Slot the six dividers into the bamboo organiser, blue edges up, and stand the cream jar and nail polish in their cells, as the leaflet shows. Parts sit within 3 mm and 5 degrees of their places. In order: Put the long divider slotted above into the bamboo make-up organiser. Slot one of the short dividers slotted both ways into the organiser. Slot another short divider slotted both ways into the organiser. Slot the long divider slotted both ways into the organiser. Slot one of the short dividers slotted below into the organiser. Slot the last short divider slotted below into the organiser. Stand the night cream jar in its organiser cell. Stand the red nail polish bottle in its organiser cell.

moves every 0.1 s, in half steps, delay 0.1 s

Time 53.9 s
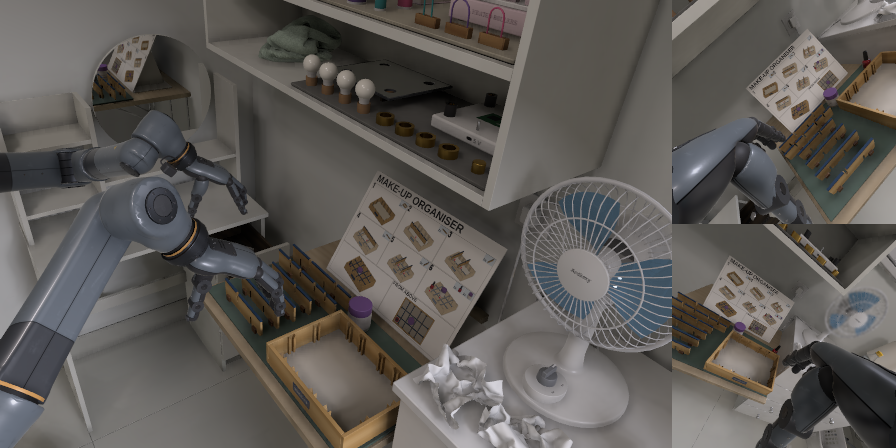C532 R473636403500600499592500539096t517487622i529606624m506607625r482607621e412632325 L446660510501600500408501461096t517513622i529394623m506393625r482393621e353655541

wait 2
Rr501490501
Rr504458495
Rr505437468
Rr504447448
Rr501475453
Rr500495475
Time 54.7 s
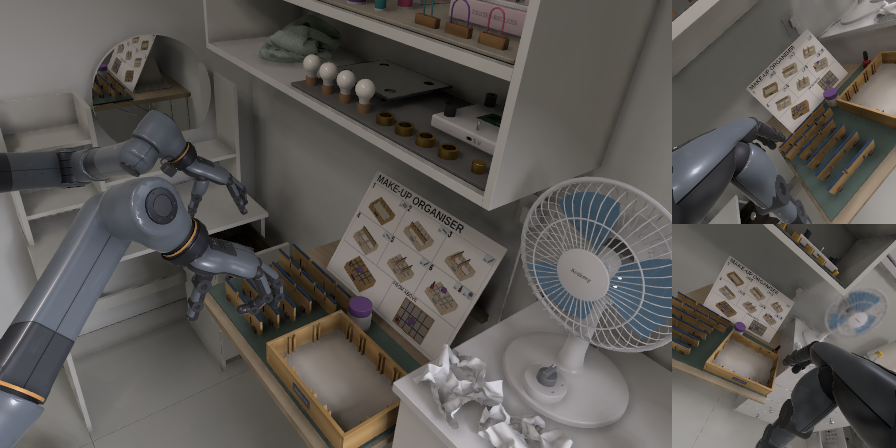C532 R473636403500600499592500539096t517487622i529606624m506607625r487545593e412632325 L446660510501600500408501461096t517513622i529394623m506393625r482393621e353655541

Rr500500492
Rr500500497
Rt500506502i499494501m500494500 L494500503500502500500
Rt500511502i499489501m500488500 L483500508500504500500
Rt500512502i499489501m500488500 L464500516500506500500
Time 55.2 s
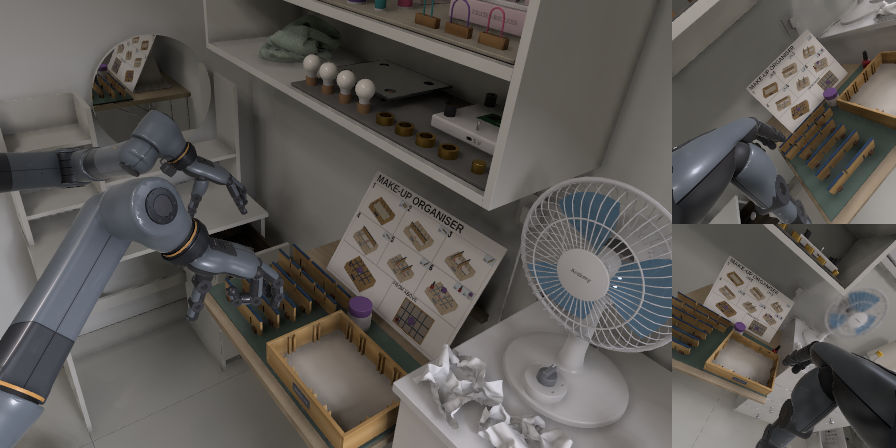C532 R473636403500600499592500539096t517488622i529605624m506606625r487540567e412632325 L445660510501600500408501461096t517513622i529394623m506393625r482393621e352655542

Rt500512500i499488500m500488500 L444500524500512500500
Rt500510500i499488500m500488500 L429498532500516500500
Rt500509500i499489500m500488500 L420498537500516500500
Rt500511500i499489500m500488500 L418500537498516502500
Rt500510500i499489500m500488500 L418500537498518502500
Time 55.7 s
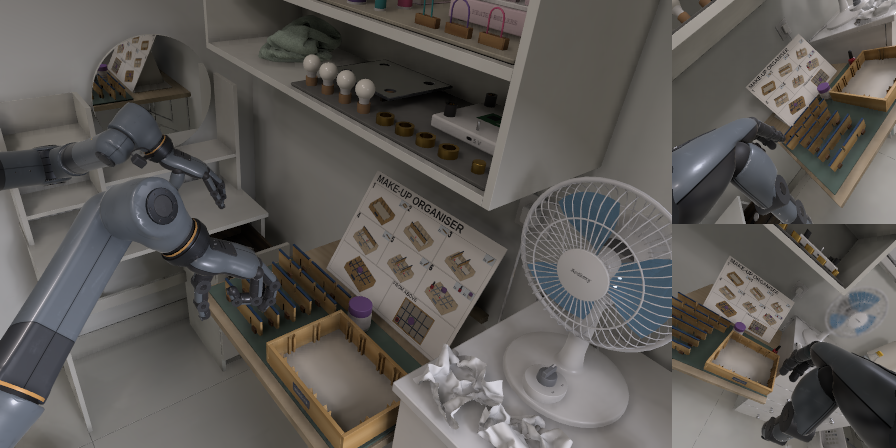C532 R473636403500600499592500539063t517506624i527585625m506586625r487540567e412632325 L430660517502600500404502472096t517513622i529394623m506393625r482393621e335657547

Rt500509500i499488500m500488500 L418500537500518500500
Rt500509500i499489500m500488500 L416500537500518502500
Rt500509500i499494500m500495500 L416500537500518502500
Rt500510500i500496500m500496500 L418498537500516502500e425534476
Rt500509498i499493498m500494498r500500499 L427500532500514502500
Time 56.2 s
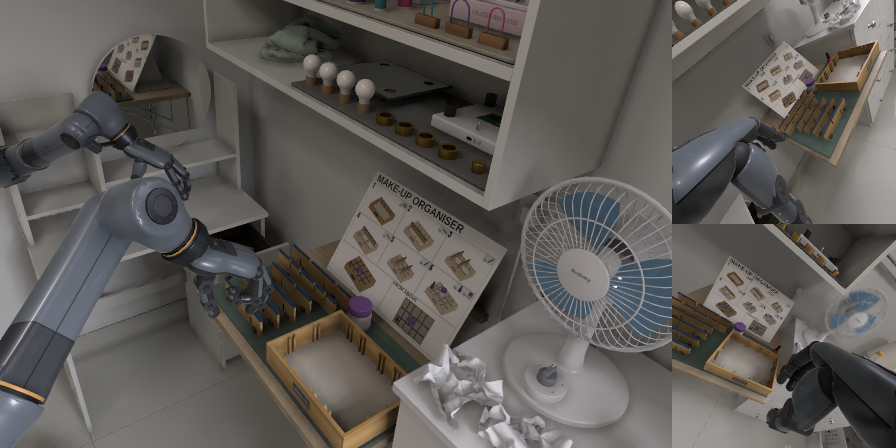C532 R473636403500600499592500539033t517520624i526569625m506569625r487540567e412632325 L407660527502600500401502488096t517513622i529394623m506393625r482393621e308660547

Rt500502500i500499500m500498500r500499500 L443500526498512502500
Rt500506498i500497499m500498499r500500499 L458500521498510502500
Rt500499501i500503501m500502501r500500501 L473500513500506502500
L485500508
Rt500498501 L490500505500502502500
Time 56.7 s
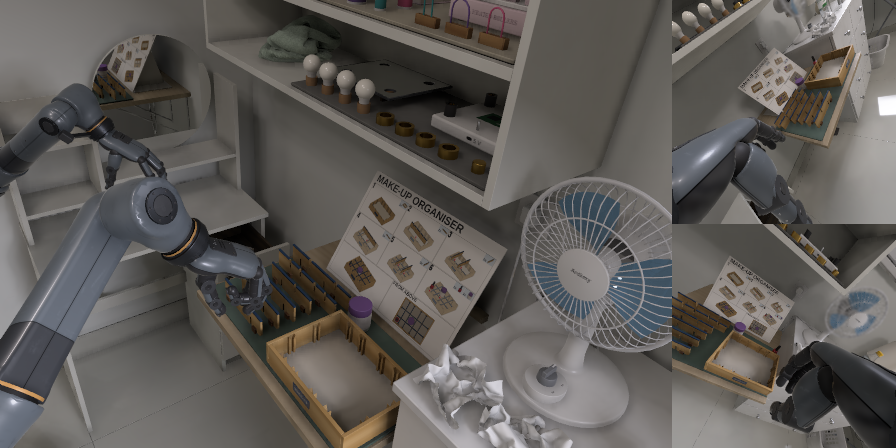C532 R473636403500600499592500539020t517529623i525565624m506566624r487540566e412632325 L393659533502600500400502499096t517513622i529394623m506393625r482393621e297668541

hold
hold
hold
hold
L500496500
Re496494496 L500490500e500490500
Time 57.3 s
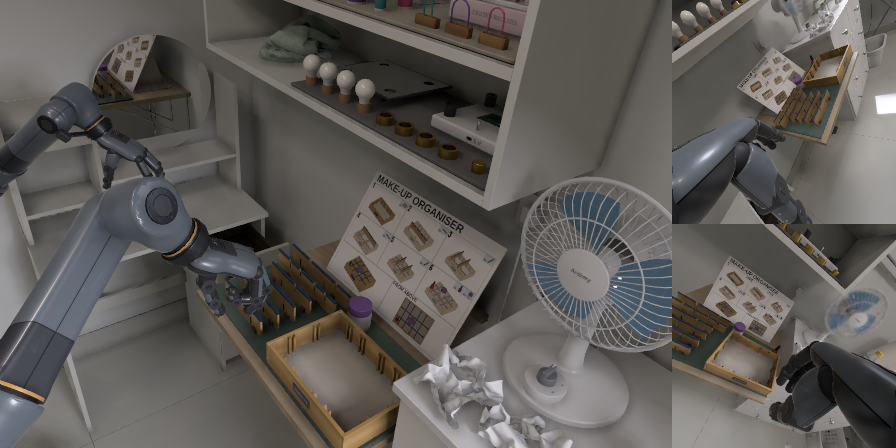C532 R473636403500600499592500539024t517526624i525567625m506567625r487540567e412632325 L391660533501600500400501499096t517513622i529394623m506393625r482393621e297668540

Re493490495 L500484500e498484498
Re493488495 L498482500e498480498
Re493488495 L498478500e498478500
R500502500e491486495 L500474500e500474500
Re491482493 L502470500e500470500
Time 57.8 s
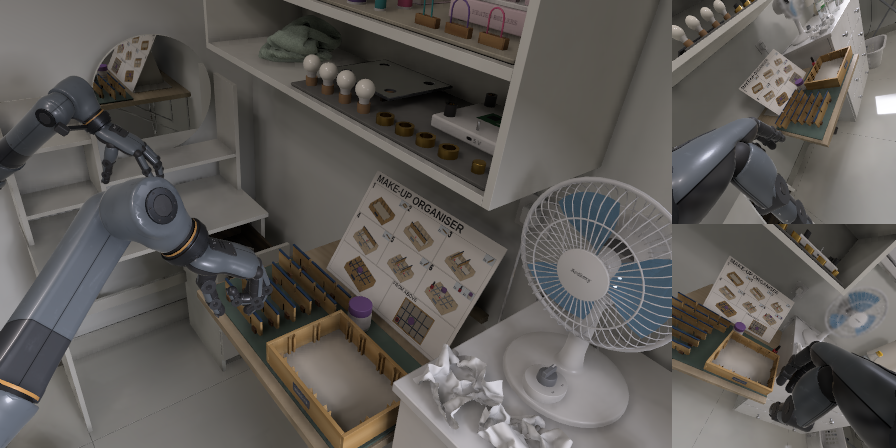C532 R473636403500600499592500539024t517526624i525567625m506567625r487540567e410630324 L391655534501600500400501499096t517513622i529394623m506393625r482393621e297664540

Re489480493 L500466500e500466500
Re489478493 L500462500e500462500
Re489478493 L500460500e498460498
Re489476493 L500460500e498458498
Re487474493 L500458500e498458498
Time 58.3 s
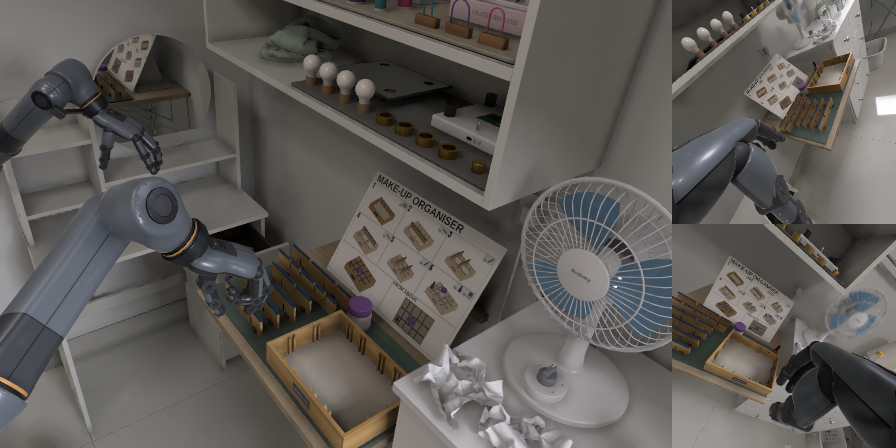C532 R473636403500600499592500540024t517526624i525567625m506567625r487540567e408624322 L391647534501600500400501499096t517513622i529394623m506393625r482393621e297654540

Re487472493 L500456498e500458500
Re489472493 L500456498e500458500
Re489474495 L500456500e500458500
Re489474495 L500456500e500456500
Re489472495 L500456500e498456500
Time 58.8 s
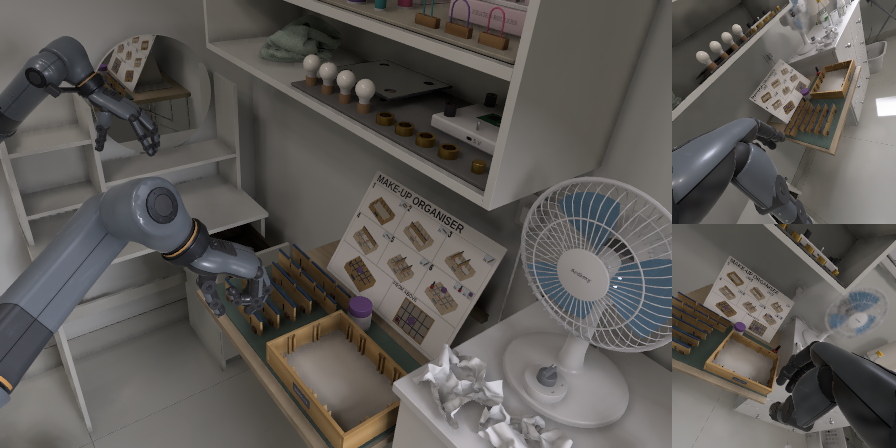C532 R473636403500600499592500540024t517526624i525567625m506567625r487540567e405616320 L391635533501600500400501499096t517513622i529394623m506393625r482393621e297642540

Re490472497 L498460500e498458500
Re492474497 L498462500e498462498
Re492476497 L500464500e500464500
R500498500e494478499 L500466500e500466500
Re494482499 L500468500e500470500
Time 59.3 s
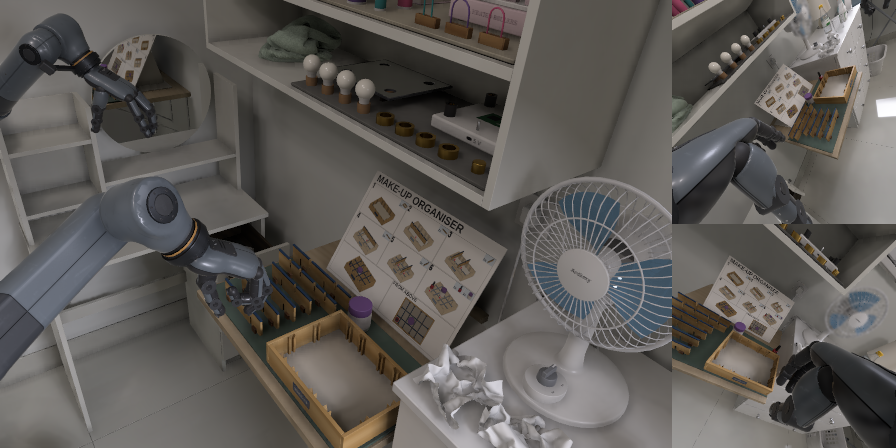C532 R473636403500600499592501540024t517526624i525567625m506567625r487540567e402609319 L391623533501600500400501499096t517513622i529394623m506393625r482393621e297631540

Re494484499 L500472500e500474500
Re496486498 L500478500e500478500
Re496488500 L500482500e500482500
R500498500 L500486500e500486500
L500492500e500492500
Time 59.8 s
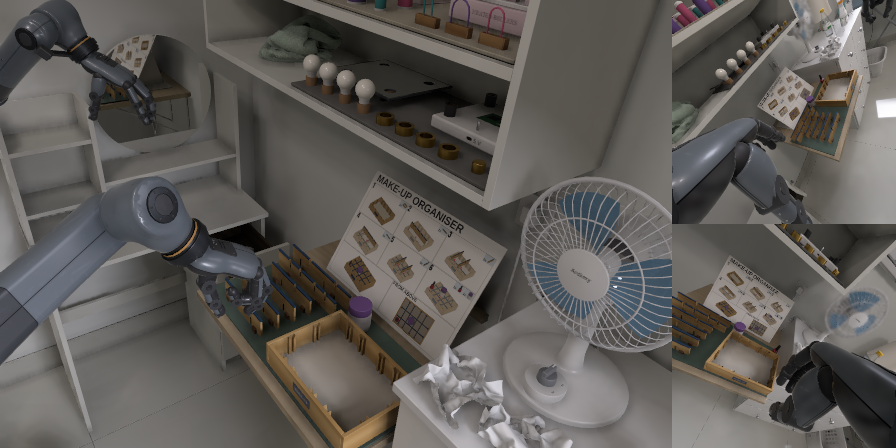C532 R473636403500600499592501540024t517526624i525567625m506567625r487540567e401605319 L391616533501600500400501499096t517513622i529394623m506393625r482393621e297624540

L500496500
hold
hold
B503500500
B512500500
B525500500
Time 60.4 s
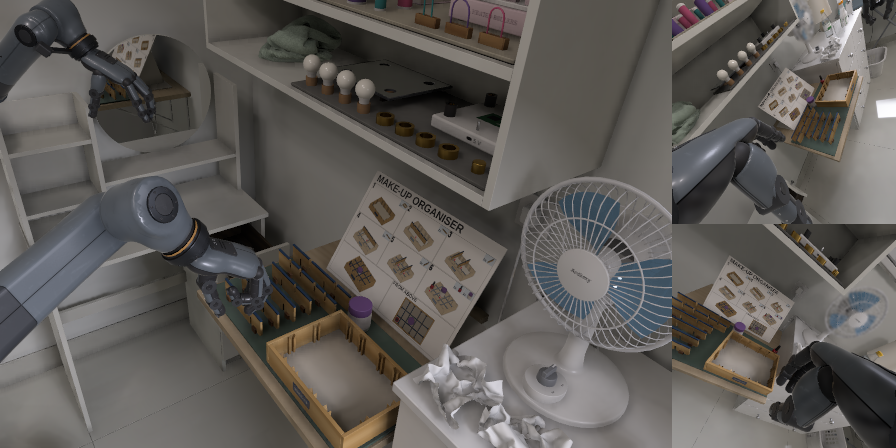C532 R473636403500600499592500540024t517526624i525567625m506567625r487540567e401604319 L391615534501600500400501499096t517513622i529394623m506393625r482393621e297623540

B538500499
B548500499
B556500499
B560500499
B560500499
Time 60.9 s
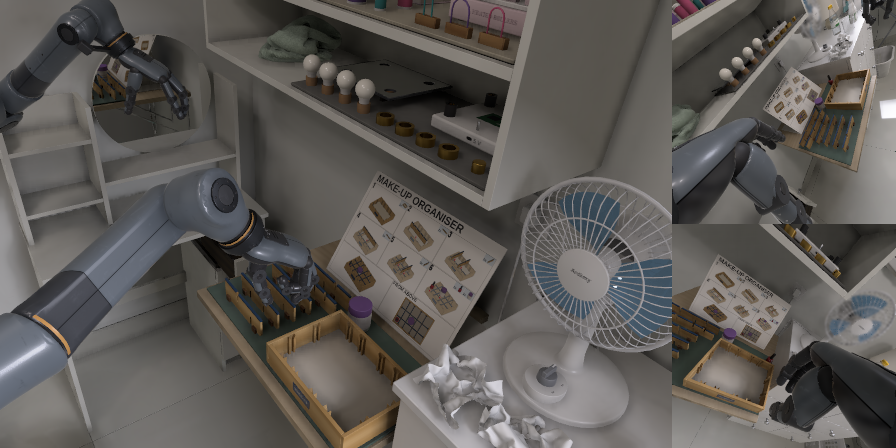C532 R493636412500600499592500540024t517526624i525567625m506567625r487540567e421604328 L412615542501600500400501500096t517513622i529394623m506393625r482393621e317623549

B557500499
B551500499
B542500499
B530500499
B517500499
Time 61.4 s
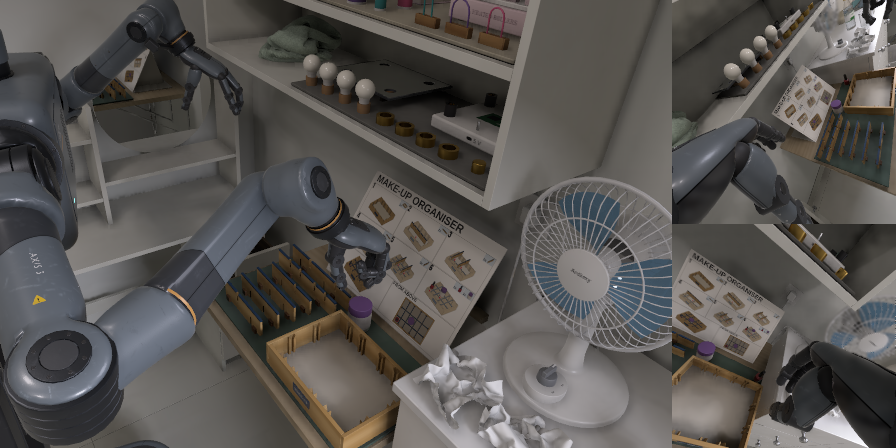C532 R521636423499600499592501539024t517526624i525567625m506567625r487540567e447604339 L440615554500600500400500500096t517513622i529394623m506393625r482393621e344623561

hold
hold
hold
hold
hold
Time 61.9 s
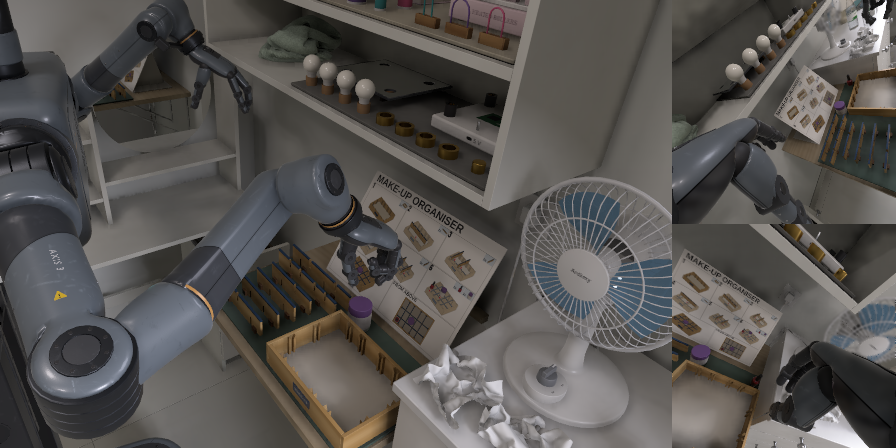C532 R523635424500600499592500539024t517526624i525567625m506567625r487540567e451604340 L442614555501600500400501500096t517513622i529394623m506393625r482393621e348623562

R501508512
R493512525500498500500
R483522546502496498500
R479532565502496498500
R478540579502496500500
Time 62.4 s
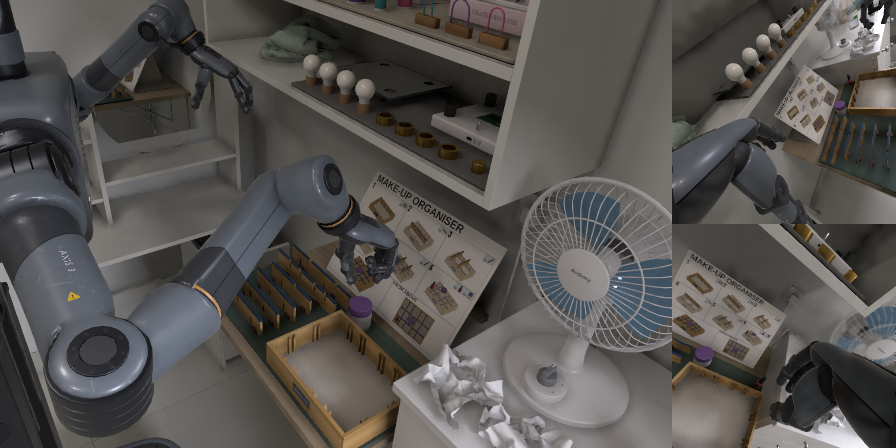C532 R522638429500600499591500540024t517526624i525567625m506567625r487540567e453607343 L443615555501600500400501500096t517513622i529394623m506393625r482393621e348623562

R477546589502494500500
R476548591502492498500
R475546589502494498500
R473544587502494498500
R473544589502494498500
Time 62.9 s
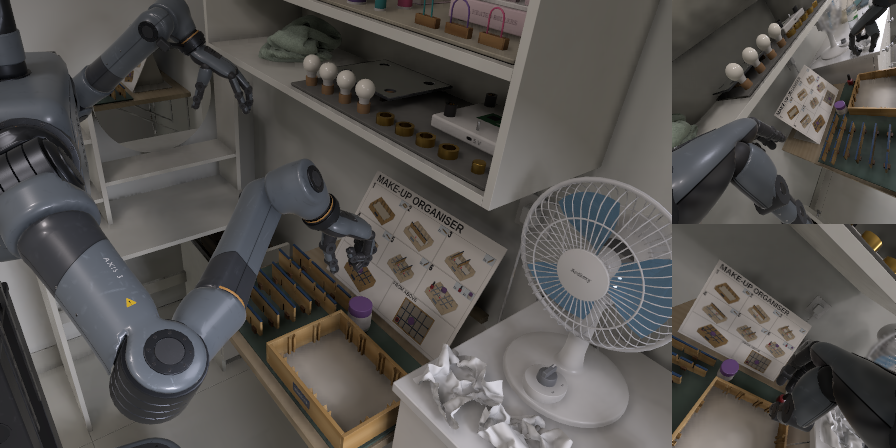C532 R516651453501600500589499545024t517526624i525567625m506567625r487540567e462620357 L443615555501600500400501500096t517513622i529394623m506393625r482393621e348623562

R473546589502494498500
R475546589502494498500
R475546589502494498500
R473546589502494498500
R473546589504494498500
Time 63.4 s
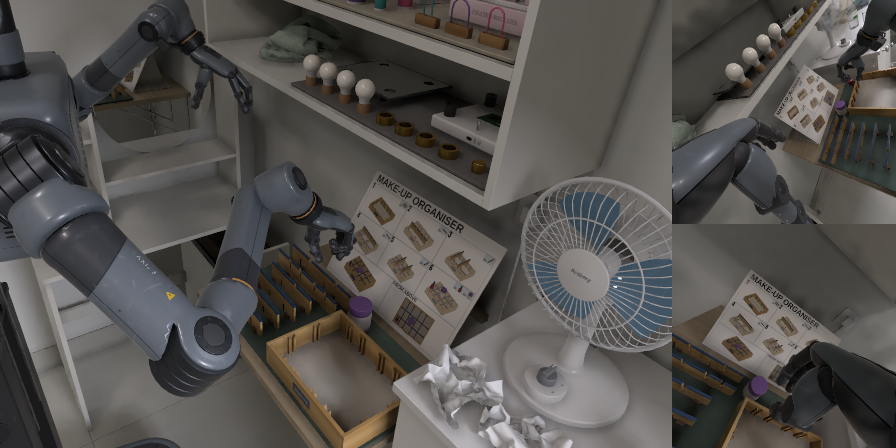C532 R508663477503600501587497550024t517526624i525567625m506567625r487540567e466631376 L443615555501600500400501500096t517513622i529394623m506393625r482393621e348623562

R475546587504494498500e503520568
R475546587502494498500
R475548587502494498500
R477552583502494498500
R478556577502494500500
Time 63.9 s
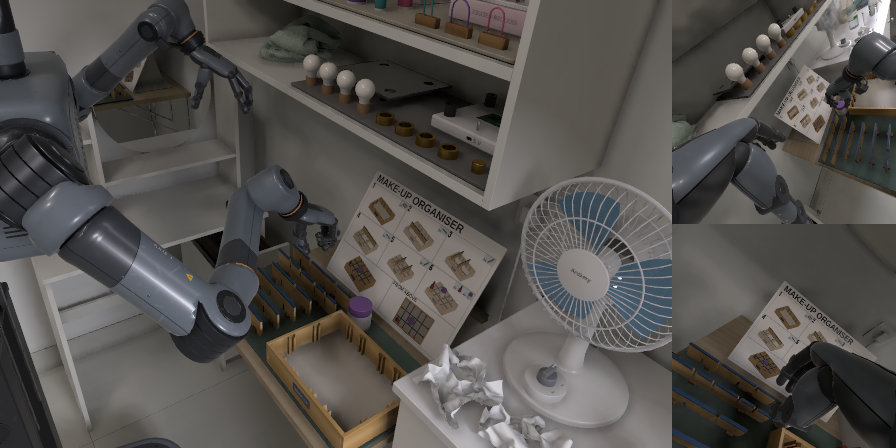C532 R501676501505600503583495555024t517526624i525567625m506567625r487540567e466637397 L443615555501600500400501500096t517513622i529394623m506393625r482393621e348623562

R483566562504496500500
R489572543504498498500e484512538
R492570523502498500500
R497562510
R500546502
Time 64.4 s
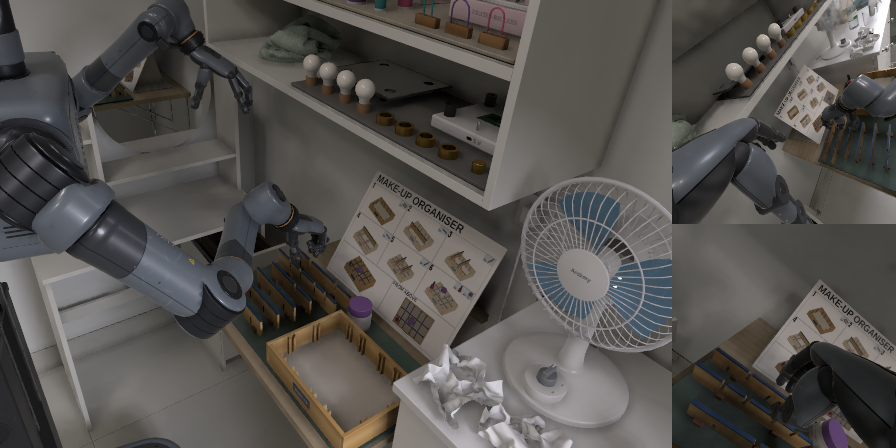C532 R497694516506600504581493558024t517526624i525567625m506567625r487540567e462640410 L443615555501600500400501500096t517513622i529394623m506393625r482393621e348623562

R502530498
R500516498
R500510498
hold
hold
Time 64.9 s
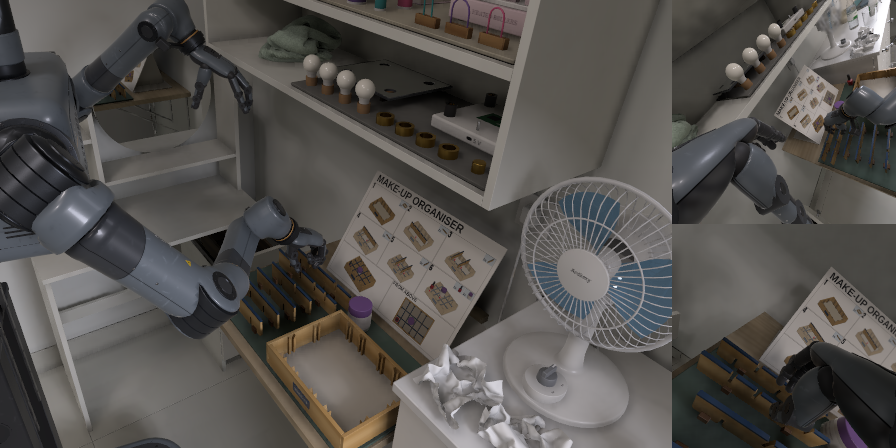C532 R497701517505600504581493558024t517526624i525567625m506567625r487540567e460642412 L443615555501600500400501500096t517513622i529394623m506393625r482393621e348623562

hold
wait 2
R502508500500500498500t500506500i499494500m500495500
R504520500
R504532500498500498500t500506500i499494500m500495500
R504536500t500506500i499494500m500495500
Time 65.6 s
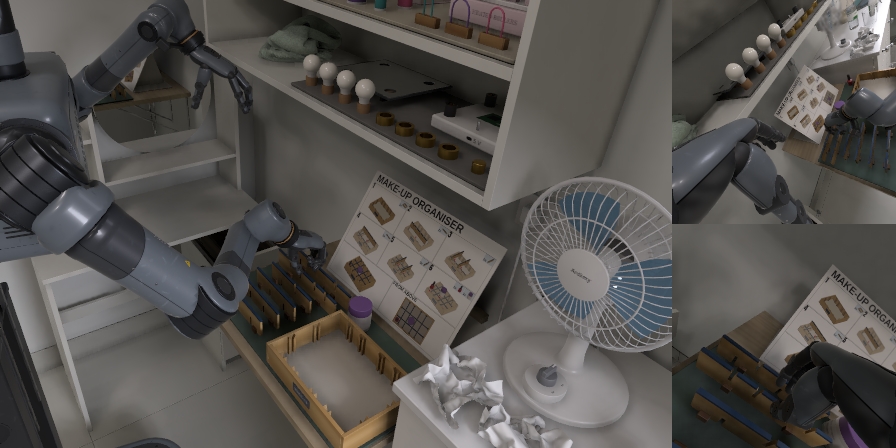C532 R497703517506600504581493558019t517529624i525565625m506565625r487540567e459643412 L443615555501600500400501500096t517513622i529394623m506393625r482393621e348623562

R502530502t500505500i499494500m500495500
R500520500t500505500i499493500m500495500
R500512500t500506500i499493500m500494500
R500506500t500506500m500495500
Rt500501500i500498499m500494500
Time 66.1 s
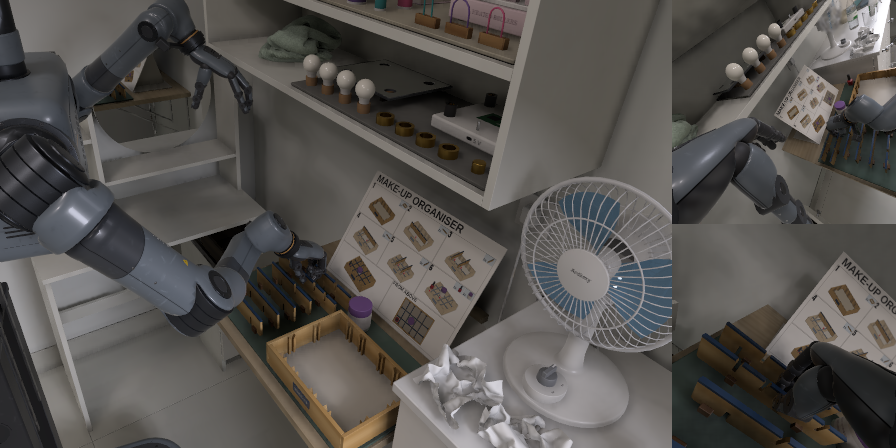C532 R498710517507600503581493558003t517537624i524556626m506557625r487540567e457644414 L443615555501600500400501500096t517513622i529394623m506393625r482393621e348623562

Rt501511496i499492497m500496498r500500498
Rt503522491i499487495m500492495r500500497
Rt504530486i499484493m500490492
Rt504528487m500489493r500500497
R500498498i499483493m500488494r500500497
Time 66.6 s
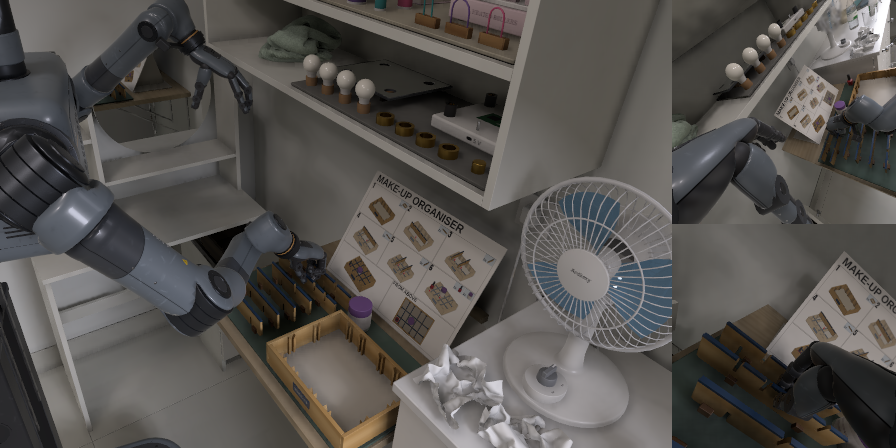C532 R498711517507600503581493558000t517539624i524554626m506555625r487540565e457644415 L443615555501600500400501500096t517513622i529394623m506393625r482393621e348623562

R500486500t504527488r500500497
R500472500r500500497e511492493
R500450500e519488488
R500432498r500500497e521486486
R500422498e521484486
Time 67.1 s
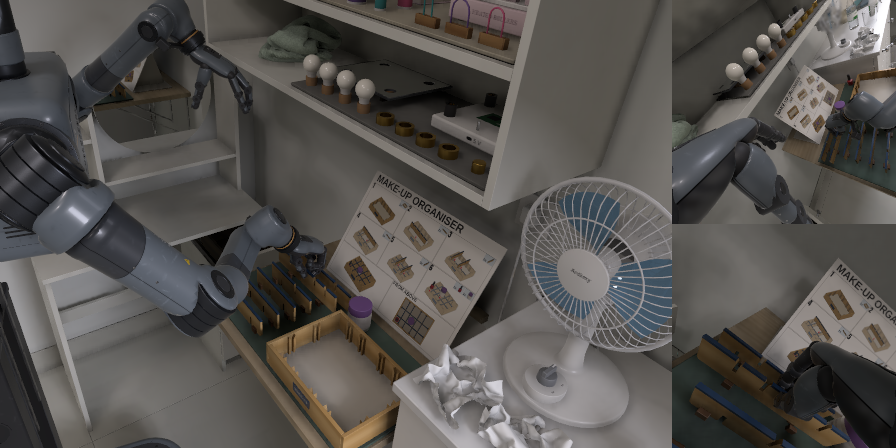C532 R498705517507600503581492558000t516539624i524554626m506555625r487540560e459642413 L443615555501600500400501500096t517513622i529394623m506393625r482393621e348623562

R501424494498494500500
R502440486498482500500r500501498
R505462473498470500500
R506482467496464500500
R506492465496462500500r500502499
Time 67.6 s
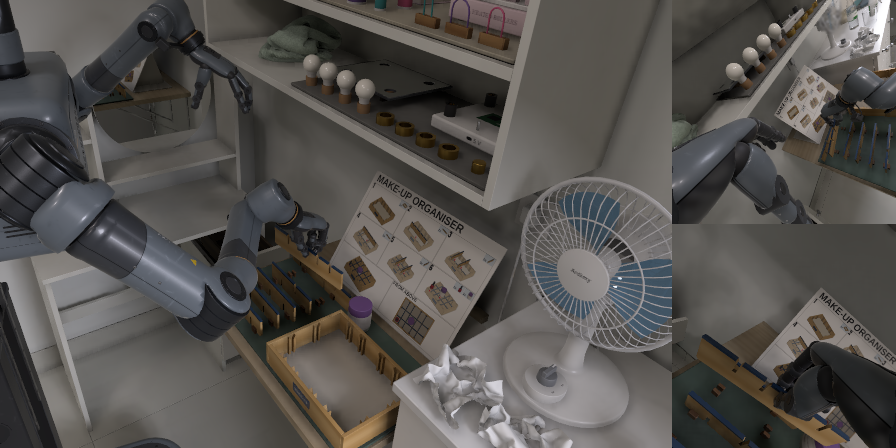C532 R498688514507600503573493568000t516539624i524554626m506555625r487541557e465638405 L443615555501600500400501500096t517513622i529394623m506393625r482393621e348623562

R504498465498462500500
R505498467498462500500
R505498467496462500500
R505500467496464502500e528456465
R504500465498464502500e529452467
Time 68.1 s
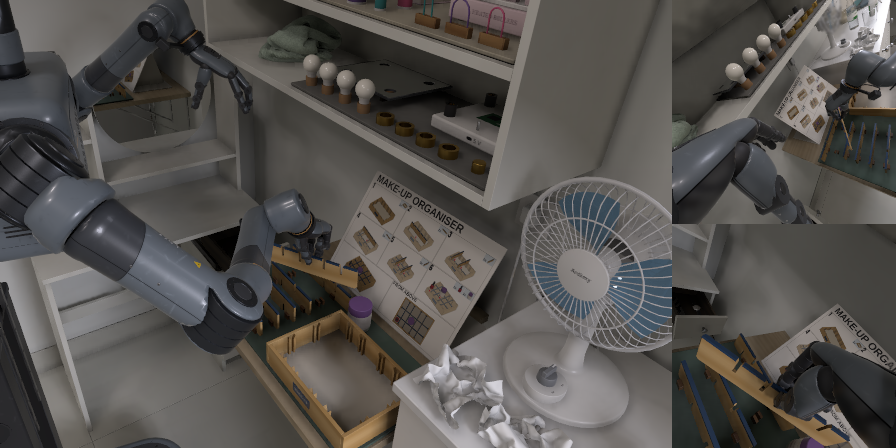C532 R500687504506600502544496589000t516539624i524554626m506555625r486543556e472630393 L443615555501600500400501500096t517513622i529394623m506393625r482393621e348623562

R504500465498462502500
R505500467498462502500
R505498467498464502500
R505500467496464500500
R506500467496462500500
